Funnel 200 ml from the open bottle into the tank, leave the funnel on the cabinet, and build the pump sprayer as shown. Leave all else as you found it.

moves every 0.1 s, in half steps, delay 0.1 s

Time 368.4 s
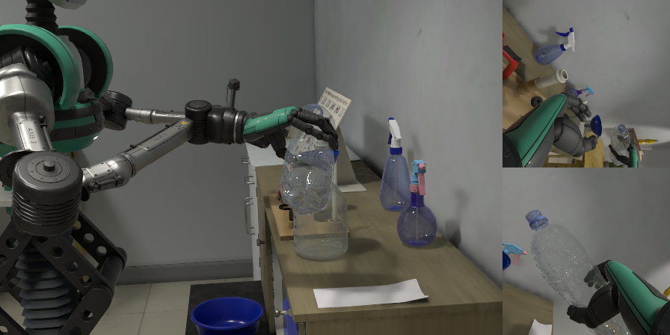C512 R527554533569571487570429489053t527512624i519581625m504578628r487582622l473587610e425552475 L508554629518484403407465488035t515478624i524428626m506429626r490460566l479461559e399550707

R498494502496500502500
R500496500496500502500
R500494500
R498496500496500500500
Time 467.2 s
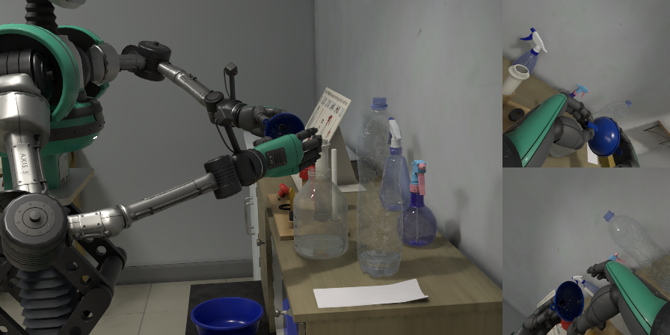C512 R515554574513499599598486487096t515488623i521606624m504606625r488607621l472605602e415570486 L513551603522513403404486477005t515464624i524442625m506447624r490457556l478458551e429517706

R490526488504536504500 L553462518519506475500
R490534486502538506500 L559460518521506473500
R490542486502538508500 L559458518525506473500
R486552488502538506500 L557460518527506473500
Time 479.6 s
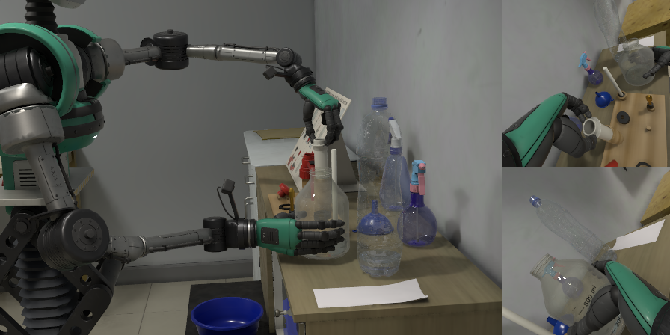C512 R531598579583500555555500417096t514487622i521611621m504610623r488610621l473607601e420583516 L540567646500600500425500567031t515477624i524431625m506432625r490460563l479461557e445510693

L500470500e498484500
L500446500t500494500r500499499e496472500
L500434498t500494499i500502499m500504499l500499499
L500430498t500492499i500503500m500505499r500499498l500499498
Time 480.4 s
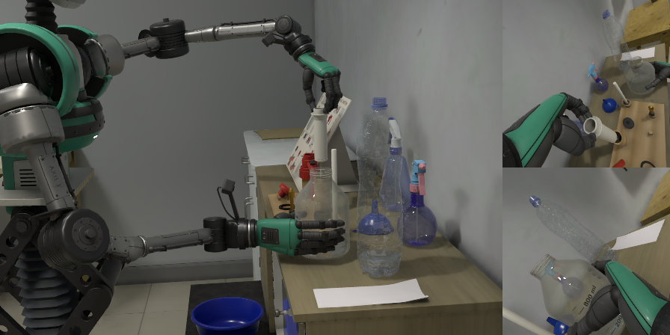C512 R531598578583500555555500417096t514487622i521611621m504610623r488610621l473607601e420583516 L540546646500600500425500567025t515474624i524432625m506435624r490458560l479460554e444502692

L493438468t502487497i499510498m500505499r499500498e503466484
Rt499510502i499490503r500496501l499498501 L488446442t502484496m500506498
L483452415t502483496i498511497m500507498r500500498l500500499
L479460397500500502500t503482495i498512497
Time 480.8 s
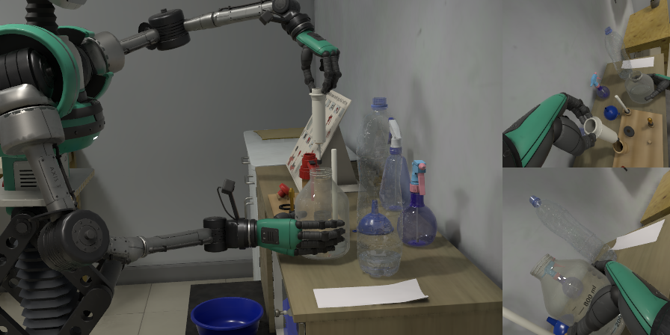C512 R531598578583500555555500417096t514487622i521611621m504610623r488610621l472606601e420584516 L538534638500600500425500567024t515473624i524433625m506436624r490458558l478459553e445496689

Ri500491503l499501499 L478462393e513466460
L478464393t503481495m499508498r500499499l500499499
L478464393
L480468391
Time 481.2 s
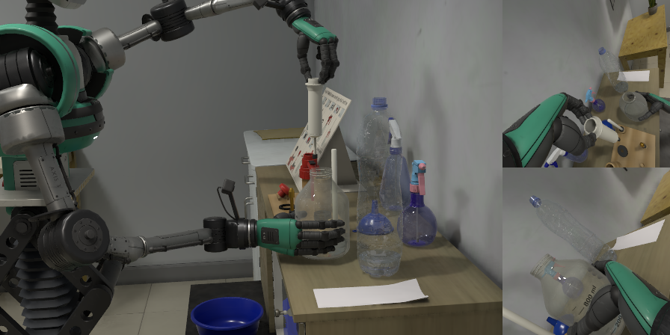C512 R531598578583500555555500417096t514487622i521611621m504610623r488609620l471607600e420584516 L535526616499600500425499566023t515473624i524434626m506437625r490458557l478459552e449490681

L482474389498502498500e518472439
L488484390
L494494392
L497502406
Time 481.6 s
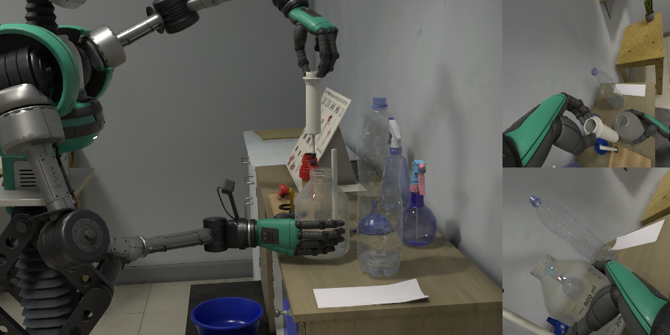C512 R531598578583500555555500417096t514487622i521611621m504610623r488610620l471607600e420584516 L532521593500600500426500567023t515473624i524433626m506437625r490457557l478458551e453485668

L500504426i498513496m500506497r500500499
L502502454
hold
hold
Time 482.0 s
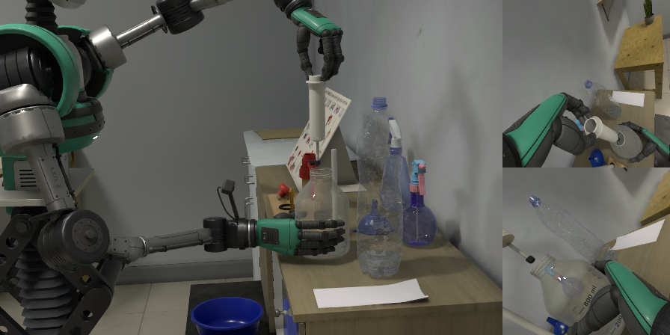C512 R531598578583500555555500417096t514487622i521611621m504610623r488610620l471607600e420584516 L533522579500600500426500567023t515473624i524433626m506437625r490457556l478458551e457485656

L498500502500500500500
Rt500509502m501498500r500496501l501500501
hold
L500498500
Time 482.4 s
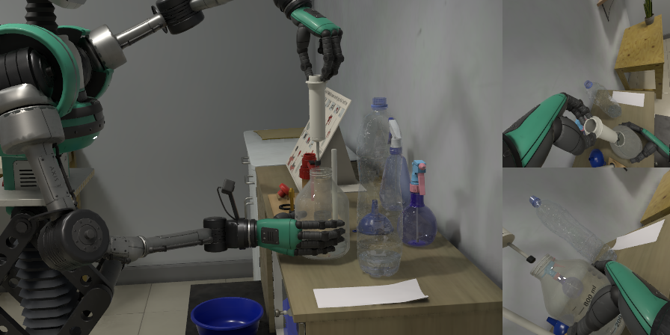C512 R531598578583500555555500417096t514487622i521611621m504610623r488609620l472607600e420584516 L533522579500600500426500567023t515473624i524434626m506437625r490457556l478458551e457485656

hold
Rm500498500l500498501
hold
L500502500
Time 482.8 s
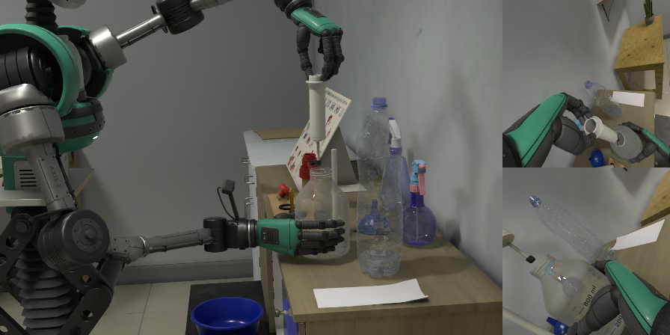C512 R531598578583500555555500417096t515487622i521611621m505610622r488609620l472606601e420584516 L533522579500600500426500567023t515473624i524434626m506437625r490457556l478458551e457485656

Ri499490503l500501500 L502518502498500500500e498502508
L504536506496500500500
L504550506496500498500
Rt500509502l500498501 L502556502
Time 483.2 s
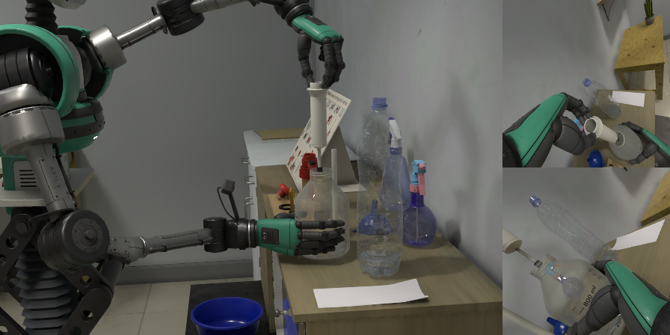C512 R531598578583500555555500417096t515487622i521610621m504610622r488609620l472607600e420584516 L533527580500600498426501567023t515473624i524434626m506437625r490457556l478458551e457486657

L500560500
L498560500
Rr500497501l500501500 L498560500e504514506
L500558502
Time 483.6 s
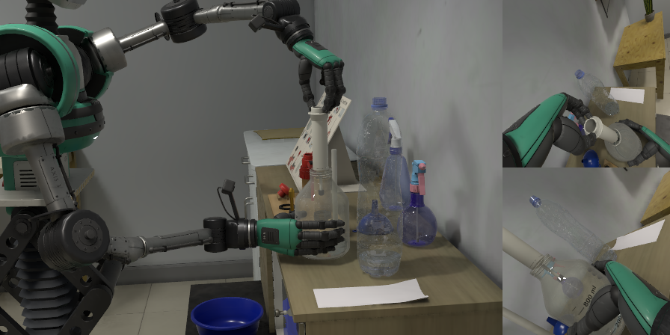C512 R531598578583500555555500417096t515487622i521610621m504610622r488609620l472606601e420584516 L533538580501600498426502567023t515473624i524434626m506437625r490457556l478458551e458491660

L500558500
Ri500491503l500498501 L500560500
L498560500
L498556500
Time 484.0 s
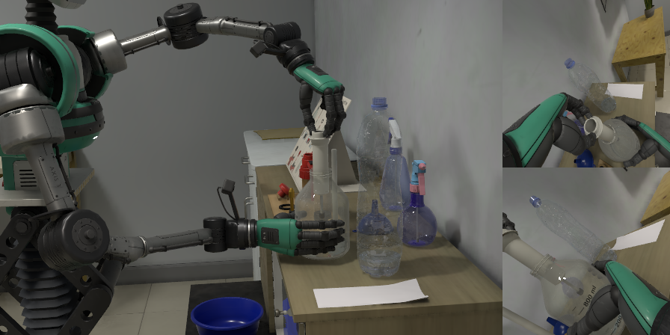C512 R531598578583500555555500417096t515486622i521610621m504610622r488609620l472606601e420584516 L534552580501600498426502567023t515473624i524434626m506437625r490457556l478458551e459495660

Rm500498501l500501500 L500550500e504516498
L500542500e504512496
L500534500e502510498
Rl500498501 L498524500
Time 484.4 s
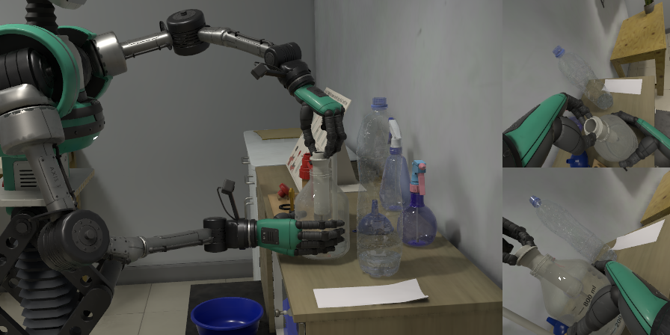C512 R531598578583500555555500417096t515487622i521610621m504610622r488609620l472607600e420584516 L534561580501600498426502567023t515473624i524434626m506437625r490457556l478458551e461499660

L498522500
L500516500
L500510500
Rr500496501l500501500 L500504500
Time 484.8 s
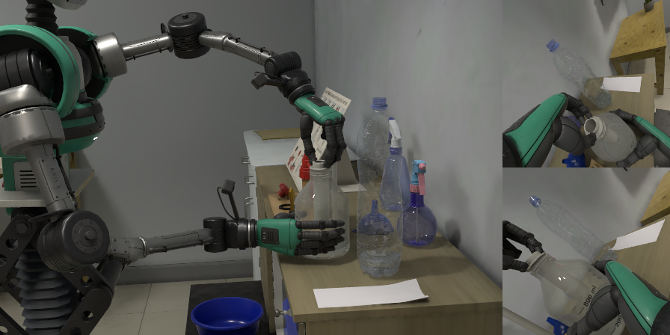C512 R531598578583500555555500417096t515486622i521610621m504610623r488609620l472606601e420584516 L533567580501600498426502567023t515473624i524434626m506437625r490457556l478458551e461500660

hold
hold
Rr500497501l500497502 Lt502482495m501504498
Lt501487497i498506499m500506496
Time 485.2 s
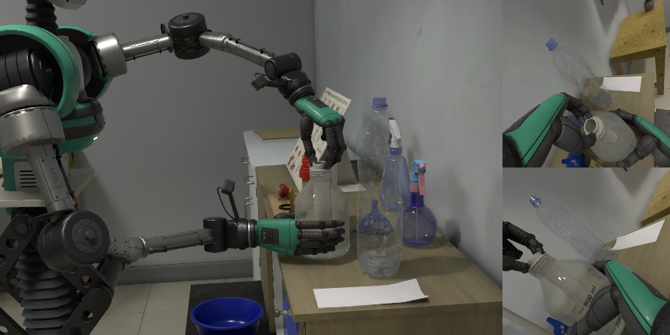C512 R531598578583500555555500417096t515486622i521610621m504610623r488609620l472607600e420584516 L534567580501600498426502567023t515473624i524434626m506437625r490457556l478458551e461501660

Lt500503502i497490503m499514485r500500501
Lt500522503i495473502m499521468r500501502l500500501
Lt499535500i495466499m500518457r500501505l501502505
Lt500533497i495474496m501507468r500502505l501503507
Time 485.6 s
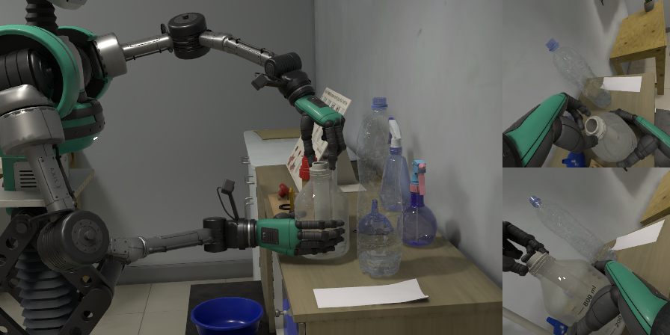C512 R531598578583500555555499417096t515486622i521610621m504610623r488609620l472606601e420584516 L534567580501600498426502567034t515485627i520416629m505454602r490458557l478458552e461501660

Lt500521496i495485496m501500484r500501504l500501504
Lm501500494l500500502
Lm500500495r500500502l500500502
Li500498499
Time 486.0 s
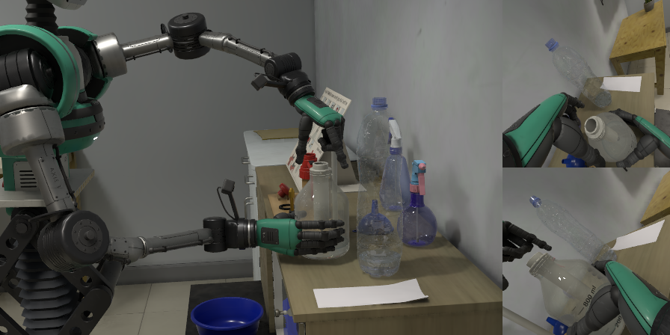C512 R531598578583500555555499417096t515486622i521610621m504610623r488609620l472606601e420584516 L533567580501600498426502567070t515511623i515396624m506457577r490459562l478460557e461501660

L500496500r500500502
L500478502r500500502l501500501
L498462510t500493502i500509502r500501502
L493474536502506500500t500487501i500514502
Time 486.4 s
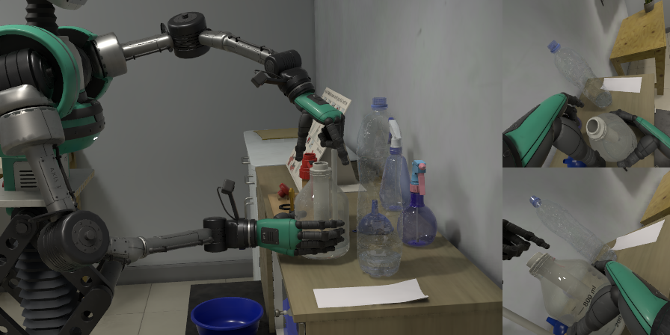C512 R531598578583500555555499417096t515486622i521610621m504610623r488609621l472606601e420584516 L534564580501600497426503567071t515512623i515395624m506457574r490459565l479461559e461500660

L486500566504512500500t500485500i500517496e484500555
L475522587504518500500t500489497i500513492e475510577
L467530597502520500500t500491493i500511485e467518589
L459536599500520500500t500489486i500505491e461528593
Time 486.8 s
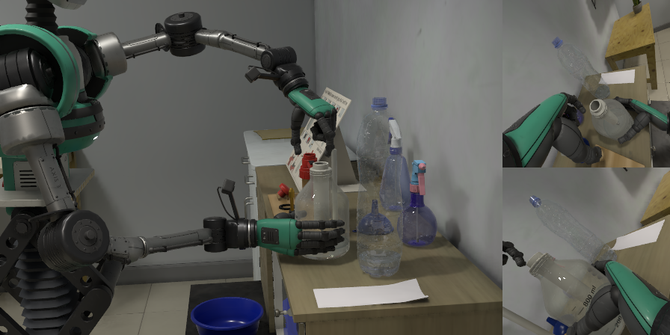C512 R531598578583500555555499417096t515486622i521610621m504610623r488609621l472606601e420584516 L529565594502600500432501574045t515496623i515415619m506457574r490460566l479461559e457500671

L459534597500520498500t500490485i500504492e455526587
L459538597500520498500t500496491i501503495
L463542597500520498500t500499498i500502499
L469548597500518500500t500495500i501506499m500500498r500499499l500500499
